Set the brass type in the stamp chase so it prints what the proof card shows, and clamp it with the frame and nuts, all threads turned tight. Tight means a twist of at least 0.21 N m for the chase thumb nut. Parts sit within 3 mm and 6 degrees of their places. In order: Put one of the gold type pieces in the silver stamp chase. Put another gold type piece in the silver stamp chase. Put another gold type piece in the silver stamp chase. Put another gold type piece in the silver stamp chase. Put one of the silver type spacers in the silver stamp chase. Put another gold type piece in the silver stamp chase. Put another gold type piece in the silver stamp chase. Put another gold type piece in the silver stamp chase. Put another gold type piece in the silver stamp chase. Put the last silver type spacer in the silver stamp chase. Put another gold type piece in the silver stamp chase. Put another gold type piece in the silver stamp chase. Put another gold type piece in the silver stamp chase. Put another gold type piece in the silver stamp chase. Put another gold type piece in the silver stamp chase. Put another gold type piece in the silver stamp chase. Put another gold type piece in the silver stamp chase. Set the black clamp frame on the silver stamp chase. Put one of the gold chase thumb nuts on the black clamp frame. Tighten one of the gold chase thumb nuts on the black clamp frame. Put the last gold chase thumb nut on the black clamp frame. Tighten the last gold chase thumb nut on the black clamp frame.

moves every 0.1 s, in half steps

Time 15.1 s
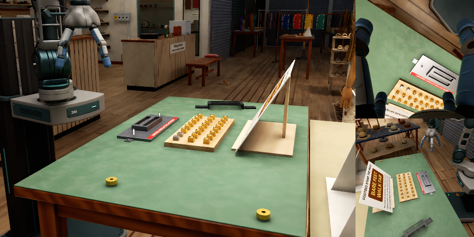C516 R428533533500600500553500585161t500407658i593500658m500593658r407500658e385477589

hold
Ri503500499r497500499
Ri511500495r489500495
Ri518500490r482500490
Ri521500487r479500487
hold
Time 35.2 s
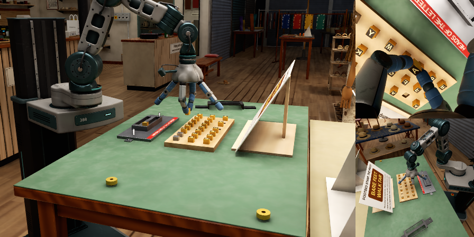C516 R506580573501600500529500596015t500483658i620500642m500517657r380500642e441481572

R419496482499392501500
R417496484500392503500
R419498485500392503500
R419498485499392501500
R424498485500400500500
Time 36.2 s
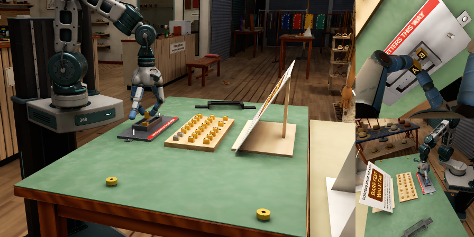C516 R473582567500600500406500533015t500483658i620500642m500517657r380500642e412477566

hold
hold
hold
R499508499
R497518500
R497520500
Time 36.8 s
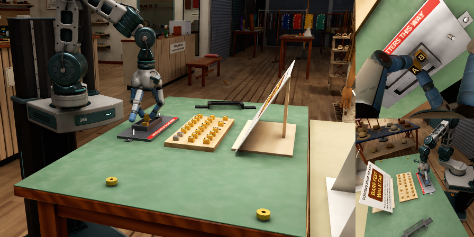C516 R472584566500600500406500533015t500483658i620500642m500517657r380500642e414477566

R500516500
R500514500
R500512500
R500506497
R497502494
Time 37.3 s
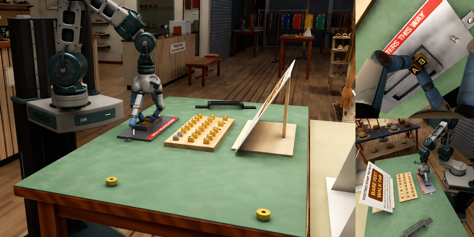C516 R472588566500600500406500533015t500483658i620500642m500517657r380500642e416478566

hold
hold
hold
R501504499
R500508497
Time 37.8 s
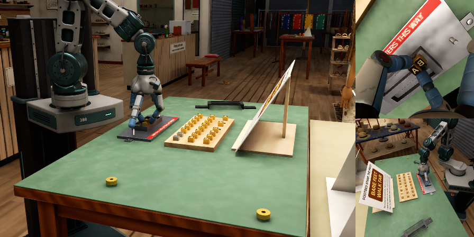C516 R472588566500600500406500533015t500483657i620500642m500517657r380500642e416478566

hold
Rm500498500
R500500500t500501500m500499500
Rt500499500m500501500
Rt500497500m500504500
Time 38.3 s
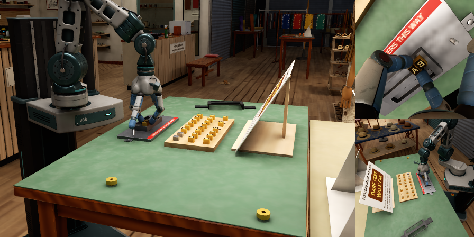C516 R472589566500600500406500533017t500482658i620500642m500517657r380500642e416478566

hold
Rt500498500
R500498500t500497500m500504500
R501484501m500504500
R507468504i501500499r499500499
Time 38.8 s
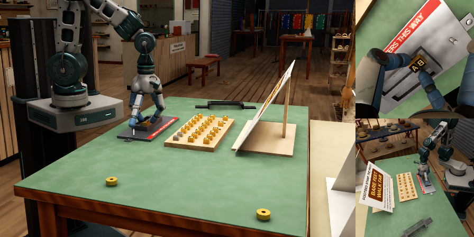C516 R472587566500600500406500533026t500478658i620500642m500522657r380500642e416478566

R525472512t500499500i503500498m500501500r497500498
R545484522i503500497r497500497
R569494534500498500500i503500497r497500497
R585498543
R595500547
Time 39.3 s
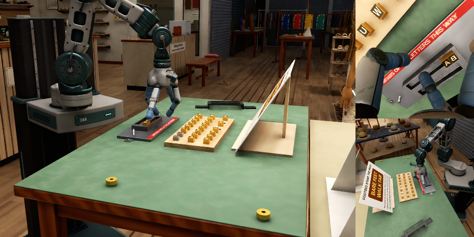C516 R488583574500600500405500533027t500477658i623500639m500523657r377500639e426479568

R598500550i501500499r499500499
R598500550
R596500550
R585500543e569528522
R567504534e555528517
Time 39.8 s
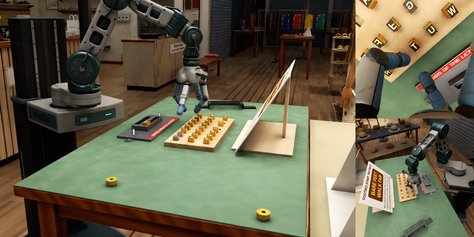C516 R513584586499600500405499533027t500477658i624500638m500523657r376500638e448485575

R542514519e539518514
R525522512
R512516505
hold
hold
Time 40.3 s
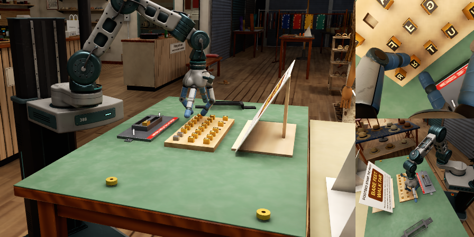C516 R517587588500600500405500533027t500477658i624500638m500523657r376500638e455488578

R500512500t500501500
R500522500500502500500t500503499i499500501m500497499r501500501
R500524500t500501500i500500499m500501500r500500499
R500518500t500502499i499500501m500497499r501500501
R500510500t500504501i501500499m500497501r499500499
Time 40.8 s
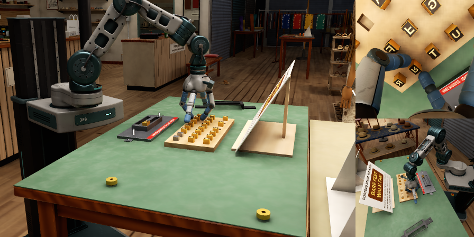C516 R518591588500600500406500534024t500479657i623500639m500522657r377500639e457489578

Rt500505500
Rt500504500m500497501
Rt500506500m500495500
Rm500495500
Rt500501499m500498499
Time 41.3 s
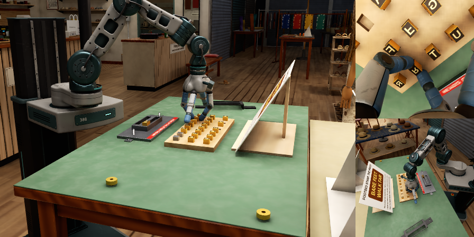C516 R518591588500600500406500534015t500485659i624500638m500518659r376500638e457489578

Rt500502498i498500502m500496498r502500502
R499500499i497500503r503500503
R500484500i496500503r504500503
R499466499501502499500m500497498
R494450497501510499500i498500502r502500502
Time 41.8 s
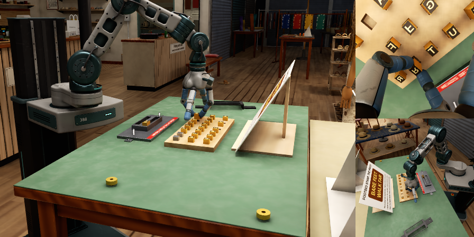C516 R517587588501600500406501535015t500484658i620500641m500518658r380500641e455488578

R488448495500524500500i496500503r504500503
R476462491500550500500
R464482486501574501500
R454494479501592501500
R450498478501602501500
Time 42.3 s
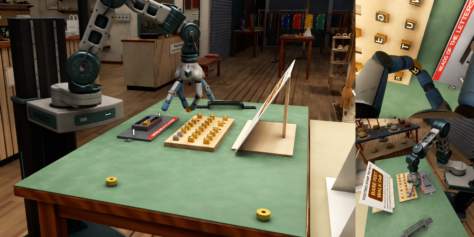C516 R509580584501600500443500582015t500484658i616500644m500518657r384500644e446483575

R448498480500606503500
R447498478500608503500
R448498477500608500500
R447498478500606500500
R448496480501606501500
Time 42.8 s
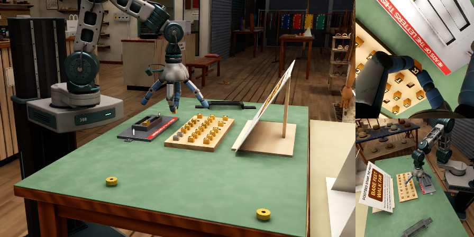C516 R495580579501600500536500593015t500484658i616500644m500518657r384500644e433479572

R450498478501606501500
R448498477501606501500
R447498478501608501500
R447496478501608501500
R448498480501604501500
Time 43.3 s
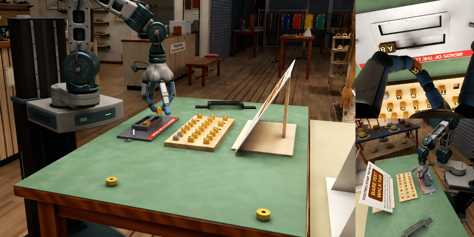C516 R481579573501600500598499521015t500484658i616500644m500518657r384500644e420477570

R452498481501594501500
R461502483501580501500e464502489
R473512488501556501500e484502485
R484522494501532501500e502500489
R494518497500514500500e508500494
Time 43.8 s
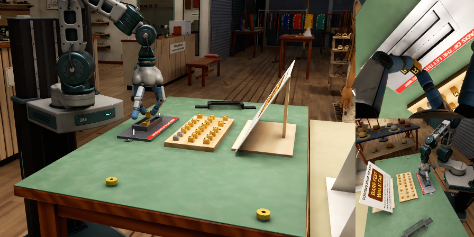C516 R473582570501600500595500467015t500484658i616500644m500518657r384500644e413477568

hold
R499500499500500500500
R500498500
hold
R500504500
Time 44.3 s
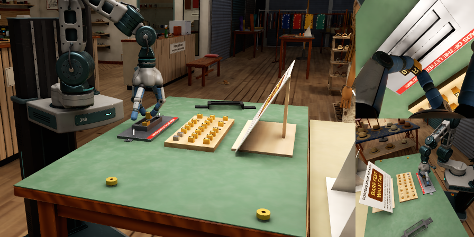C516 R473583570501600500594499467015t500484658i616500644m500518657r384500644e413477568

R500516500
R500524500
R500522500
R500514497
R497506494e502504491
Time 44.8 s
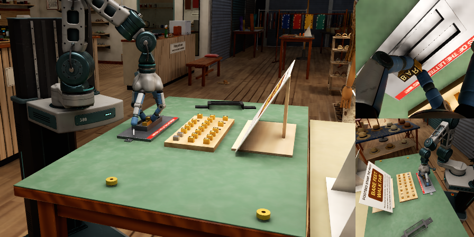C516 R473588570500600500594500467015t500484658i616500644m500518657r384500644e416477568

R498502496e498502490
hold
hold
R501500499
hold
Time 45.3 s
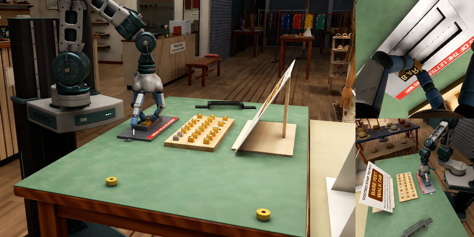C516 R473588569501600500594499467015t500484658i616500644m500518657r384500644e416477567

hold
R500504500
R499508499
hold
Rt500502499m500498499
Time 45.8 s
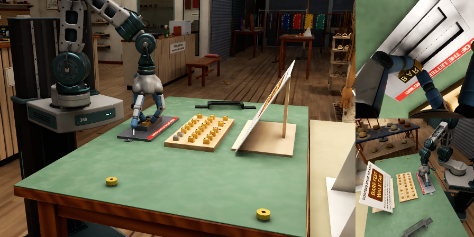C516 R473589569501600500594499467015t500484658i616500644m500518657r384500644e417477567

Rt500501500m500499500
Rt500499500m500501500
R500502500t500496500m500503500
Rm500503500
R500500500
Rm500501500
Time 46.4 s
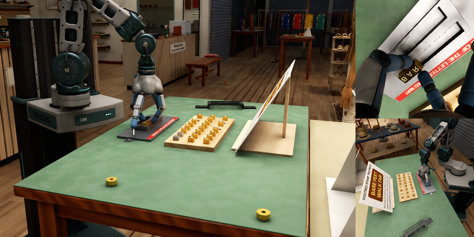C516 R473589569501600500594500467022t500481657i616500644m500521658r384500644e417477567

Rt500498501
R500498500t500496500i501500499m500501500r499500499
R501484499i504500497r496500497
R507468495i506500495r494500495
R523470483m500501500
R544484470i504500496r496500496
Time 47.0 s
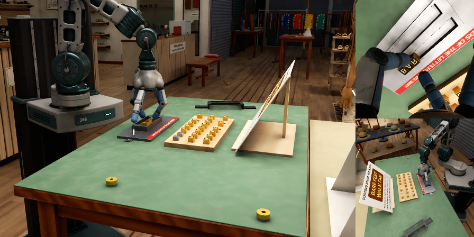C516 R475584567501600500594499467027t500477657i621500640m500522658r379500640e415477567

R565496456i503500498r497500498
R580498446
R588498440
R594498436
R594500436
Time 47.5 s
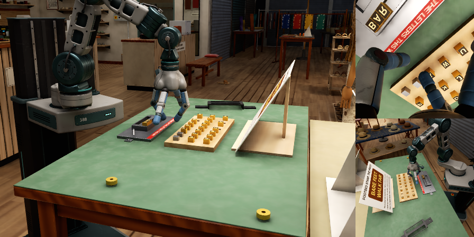C516 R495583553500600501594500467027t500477657i624500638m500523658r376500638e434481563

R592500435e578538474
R592500435e577542473
R591500437499500499500e575544474
R581500447
R565502459
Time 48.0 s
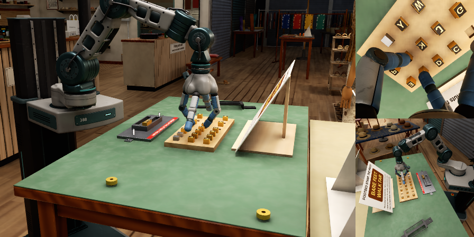C516 R519583537499600501594501467027t500477657i624500638m500523658r376500638e454492556

R541512473
R525522485
R511518494
hold
hold
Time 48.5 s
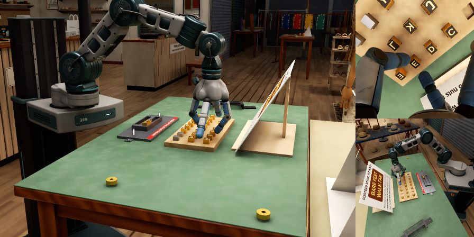C516 R525586532500600500594500467027t500477657i624500638m500523658r376500638e461497554

hold
hold
R500512500t500502499m500496498
R500522500i498500502r502500502
R500526500i499500500m500497499r501500500
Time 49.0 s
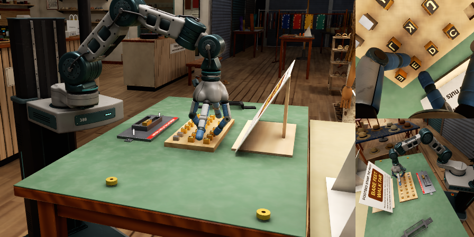C516 R525589532500600500594500467024t500478657i624500638m500521657r376500638e461497554

R501520501i498500502m500498500r502500502
R500512500i498500502m500499500r502500502
Ri497500502r503500502
Ri498500502r502500502
Rt500503501i503500497m500498501r497500497
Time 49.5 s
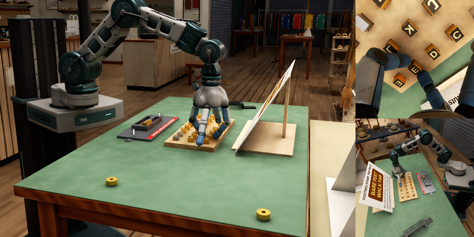C516 R525591532500600500594500467022t500479657i620500641m500519656r380500641e462498554

Rm500497501
Rt500503501
Rt500505500m500496500
Rt500505500m500498500
Rt500502499m500498499
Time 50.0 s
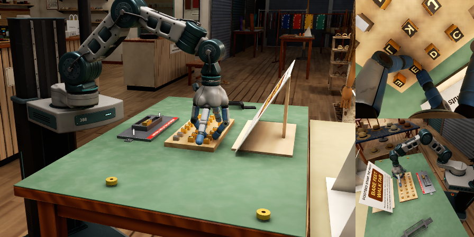C516 R525591532500600500594500467015t500483658i624500638m500517658r376500638e462498554

R500496500i498500502m500496498r502500502
R500484500i497500503r503500503
R499466501
R495454506i497500502r503500502
R486450512
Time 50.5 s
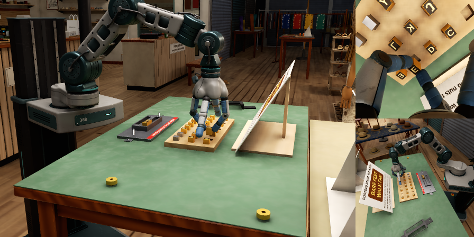C516 R524584533501600500594499467015t500482658i620500641m500516658r380500641e460496555

R469464525
R451480539t500502499i496500503r504500503
R432492554
R421494563
R414496567
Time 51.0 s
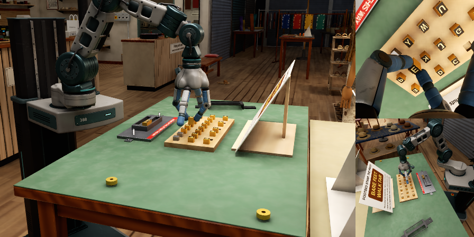C516 R508580546501600499594499467015t500482657i616500644m500516658r384500644e446486560

R414496567
R412498569
R412498569
R415496569
R418496566
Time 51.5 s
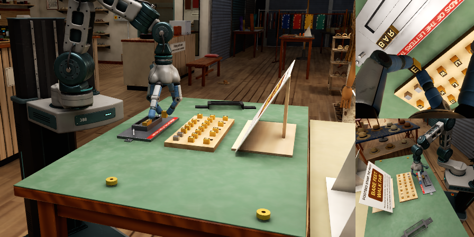C516 R488579562501600499594499467015t500482657i616500644m500516658r384500644e425478567

R428498558
R441502546
R463512531
R481522518
R492516509
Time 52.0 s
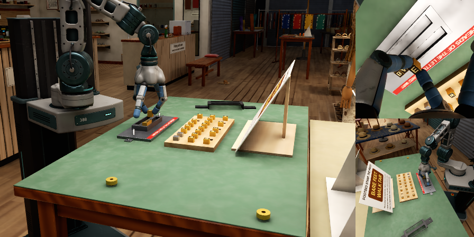C516 R475582573500600500594500467015t500482657i616500644m500516658r384500644e414477568

R497506503
hold
hold
hold
hold
R500510500500498500500
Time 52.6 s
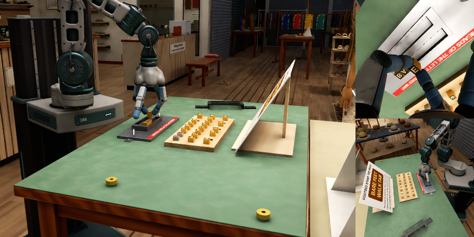C516 R475582573500600500594500467015t500482657i616500644m500516658r384500644e415477568

R501520499500494500500
R501522499
R500520497
hold
R498504496
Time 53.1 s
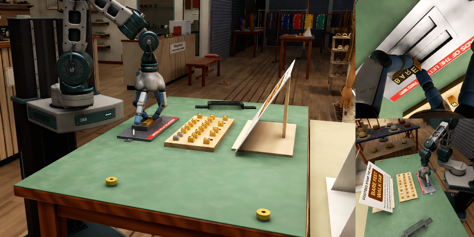C516 R475587573500600500595500470015t500482657i616500644m500516658r384500644e418477568

hold
hold
hold
R499506499
R499510499
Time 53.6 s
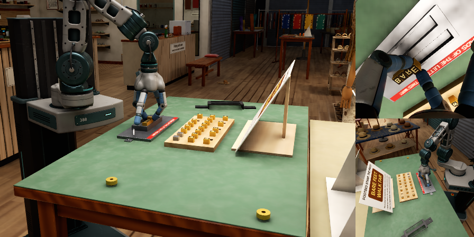C516 R474588572500600500595500470015t500482657i616500644m500516658r384500644e418477568

R500508500
R500504500t500501500m500497499
Rm500499500
Rt500499500m500501500
Rt500496500m500503500
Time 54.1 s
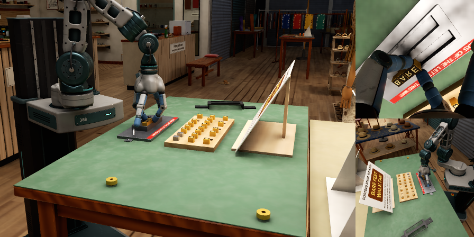C516 R474589572500600500595500470016t500482658i616500644m500517658r384500644e419477568

hold
Rm500503500
Rt500498500
hold
R500496500t500496500i501500499m500503499r499500499
R501484499i504500497r496500497
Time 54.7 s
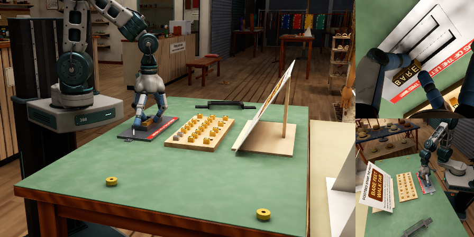C516 R474589572500600500595500470025t500478657i616500644m500521658r384500644e419477568

R504470493t500499500i506500495m500502500r494500495
R513472477i506500495m500501500r494500495
R524484459501502501500
R536494440t500501500i503500498r497500498e528508482
R545498424
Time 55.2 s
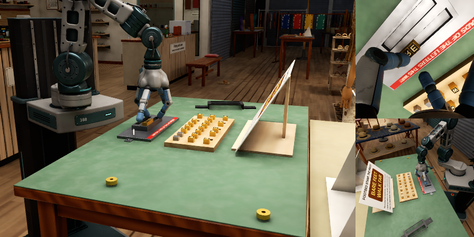C516 R479583564500600501595501469028t500477657i623500639m500523657r377500639e419478566

R550500413501502499500i501500499r499500499
R554500408
R554502408501502499500
R551502411
R545502424500502497500
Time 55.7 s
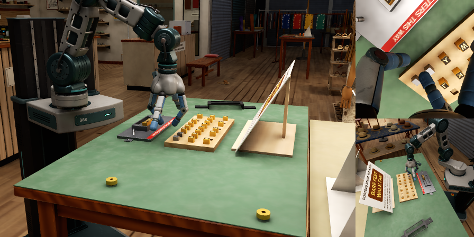C516 R492584541500600503595501468027t500477657i624500638m500523657r376500638e433483558

R536504440
R524512462
R513522480
R507518493
hold
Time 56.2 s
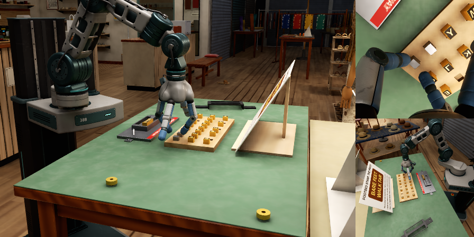C516 R498587531500600503594500467027t500477657i624500638m500523657r376500638e439487553

hold
hold
hold
R499510499m500499500
R499520499t500502499i498500501m500497499r502500501
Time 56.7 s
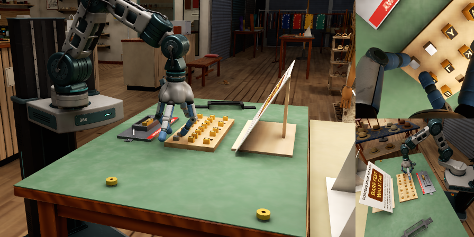C516 R498588531501600503594500467027t500477657i624500638m500523657r376500638e439487553

R500524500t500499500i499500500m500499500r501500500
R500520500t500502499i498500501m500498499r502500501
R500512500t500501500i497500503m500498499r503500503
Ri499500501r501500501
Ri498500502r502500502
